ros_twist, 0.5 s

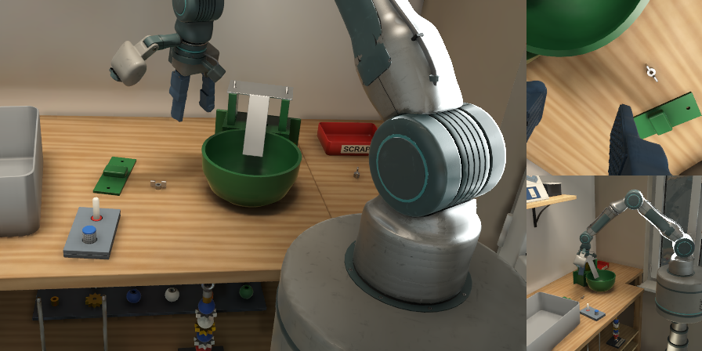R 501 441 161, 11 14 -98, -74 67 1, 58. Base. Camera -701 149 741, 86 7 -50, 14 -99 9

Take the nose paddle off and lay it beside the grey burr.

twist: {linear: {x: 0.085, y: -0.187, z: 0.094}, angular: {x: 0.13, y: -0.22, z: -1.21}}
gripper: {position: 0.058}
cmd_vel: {linear: {x: 0.000, y: 0.000}, angular: {z: 0.000}}
